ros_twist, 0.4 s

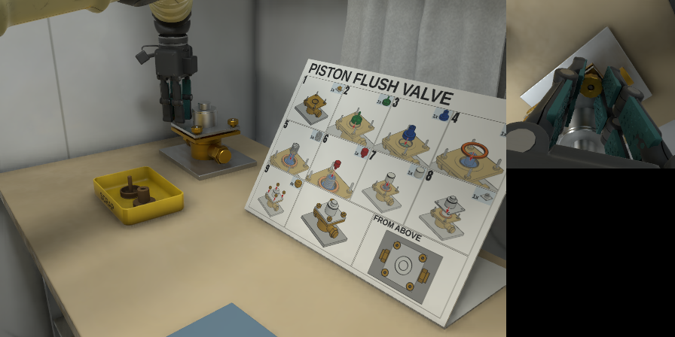R 810 278 111, 0 1 -100, 80 60 0, 22. Camera 333 -757 437, 51 77 -38, 83 -55 0

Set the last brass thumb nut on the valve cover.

twist: {linear: {x: 0.001, y: 0.001, z: -0.001}, angular: {x: -0.02, y: 0.00, z: -1.99}}
gripper: {position: 0.018}
